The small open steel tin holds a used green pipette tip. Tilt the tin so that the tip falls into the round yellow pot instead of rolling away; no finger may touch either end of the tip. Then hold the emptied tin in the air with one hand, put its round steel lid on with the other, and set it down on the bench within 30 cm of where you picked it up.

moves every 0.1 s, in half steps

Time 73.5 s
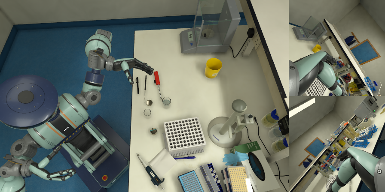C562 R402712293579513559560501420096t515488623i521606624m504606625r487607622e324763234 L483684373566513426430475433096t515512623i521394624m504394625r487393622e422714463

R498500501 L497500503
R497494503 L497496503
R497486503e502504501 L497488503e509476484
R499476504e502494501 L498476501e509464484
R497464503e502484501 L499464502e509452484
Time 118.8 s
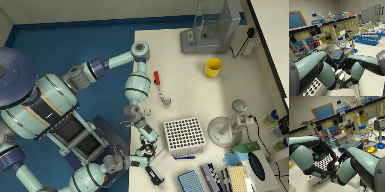C562 R487767314541560569586500449019t517524624i517570625m506545562r490543556e370744259 L486759315494593465414513550022t515479624i515428625m506455563r490457556e477707429

L499502502
L499502502
L502500501
L502500501
L502500501
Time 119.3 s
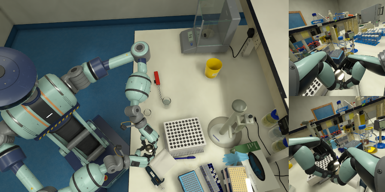C562 R487767314541560569586500449018t517524624i517570625m506545562r490543556e370744259 L487760315494593465414513550022t515479624i515428625m506455563r490457556e477707429

L500500500503500503500
L500500500506500508500
L502502501507500511500
L500502500505500510500
L499502502503500509500
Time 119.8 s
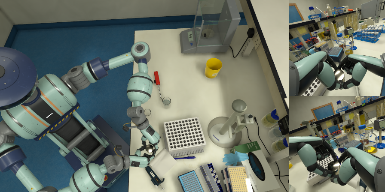C562 R487767314541560569586500449018t517524624i517570625m506545562r490543556e370744259 L487761315486594470414504551022t515479624i515429625m506455563r490457556e478706427

L498502501504500507500
L497502503
hold
hold
hold
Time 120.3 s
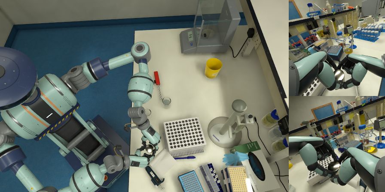C562 R487767314541560569586500449018t517524624i517570625m506545562r490543556e370744259 L487761315484594471414501551022t515479624i515429625m506455563r490457556e478706427

Lt500493499i501507499
Lt500501500i500501500
Li500499500
hold
Lt500501500i500499500
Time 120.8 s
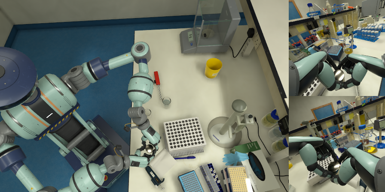C562 R487767314541560569586500449019t517524624i517570625m506545562r490543556e370744259 L487761315484594471414501551024t515481624i515427625m506455563r490457556e478706427

Rt502526492 L498500501i500498500
Lt500503500i500497500
hold
Li500496500
hold
hold
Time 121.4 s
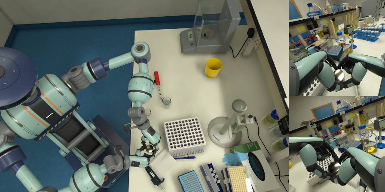C562 R487767314541560569586500449018t516524624i516570625m506545562r490543556e370744259 L487761315484594471414501551028t515484624i515426625m506455563r490457556e478706426

L498498501t501500500i500496501
L498494501
L498488501i500496501
L498484501i500496500
L497484503t500499500
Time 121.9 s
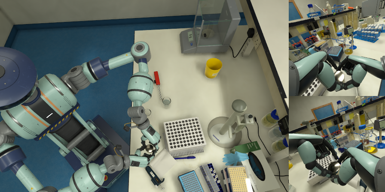C562 R487767314541560569586500449018t516524624i517570625m506545562r490543556e370744259 L487759315484594471414501551030t516483624i515422625m506455563r490457556e478705427

L497488503i500501500m500501504r500501503
Lm500501506r500502506
Lt499500500m500500507r500502508
Lm500500506r500502506
Lm500500505r500501504
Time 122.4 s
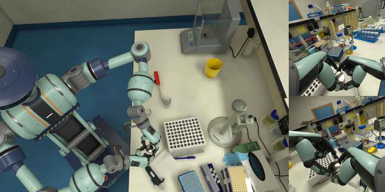C562 R487767314541560569586500449018t516524624i517570625m506545562r490543556e370744259 L487758315484594471414501551028t515483624i515423626m506456571r490460564e477705427

Lt500497501i500504500m500500504r500500503
L499498502t500494501i500507500
Lt500491500i500510500
L501498504t500489500i500511500
Rt504526492 Li500506500
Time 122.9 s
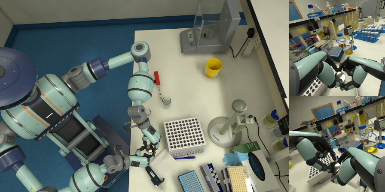C562 R487767314541560569586500449018t516524624i517570625m506545562r490543556e370744259 L488758315484594471414501551012t515473625i515434626m506456574r490460566e477705427

L499500504t501495499i501505499r500500499
L498502501t500500499i500502500r501500500
L498504501t500498500i500504500
L498506501t500499500i500502500
L497508503t500492498i501508497m500500498r500500498
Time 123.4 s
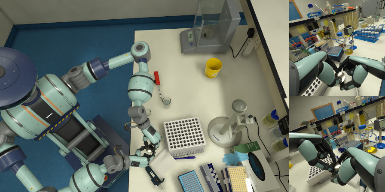C562 R487767314541560569586500449018t517524624i517570625m506545562r490543556e370744259 L488759315484594471414501551006t515469624i516439625m506456574r491460566e478705427

L497508503t500499500i500501500m500500501r499500500
L497510503m500500501
L497512503t500497499i501503499m500500499r500500499
R496496505500500500500 L497514503t500490497i501510496m500500497r500500497
L497514503t500488496i502512496
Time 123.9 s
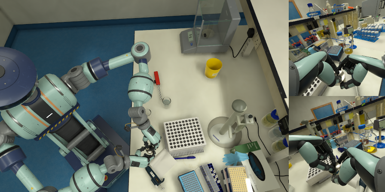C562 R487768314541560568586500449018t514525624i516571626m506545562r490543556e370745259 L488761315484594471414501551000t517464623i517448622m506456572r490460564e478706427

L499512504t500489497i501508498m500500497r500500497
Rt508525493i503472490 L499512504m500500497r500500497
R494492507 Lt498507503i498490503m500500502r500500504
L497508503t497508503m500501504
Lt497509503
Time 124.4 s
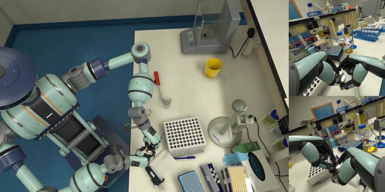C562 R487768314541560569586500449018t513524624i516570625m506545562r490543556e370745259 L488762315484594471414501551000t516462623i516445624m506457573r490460566e478706427

Lt497509503i499492502m500500502r500500501
R495498503t509526492 L498498501500500500500t497509503i499493502
Lt497510502i499493502
Li499494501
Lt499508501i499500500
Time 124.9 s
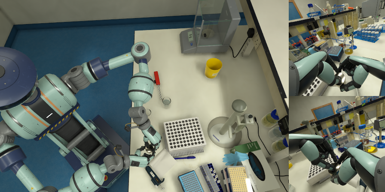C562 R487768315541560569586499449019t515523625i516569625m506545562r490543556e370745259 L488761315484594470414501551006t514468625i515437626m506456574r490460566e478706427

Li500502500
R497498503 Lt499506501
L494500505t499509500i500498499
L494492505t500513500i500493499
Rt507528491i502474491 L498480508t500517499i500490499
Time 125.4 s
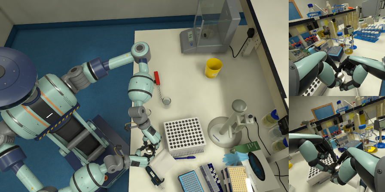C562 R487768314541560569586499449019t518523625i516569625m506545562r490543556e370745259 L488760315484594471414501551016t514477625i515435625m506456574r490460566e478706427

L503466511t500519499i500488500
R494502505t501527491i503475491 L512454529499500498500t501509499i500489500
R495504509 L523450549497500497500t501501500i500491500
R498508527500496500500 L535452573497500495500t501497500
R501512546500492500500t498526492 L545456593495500494500
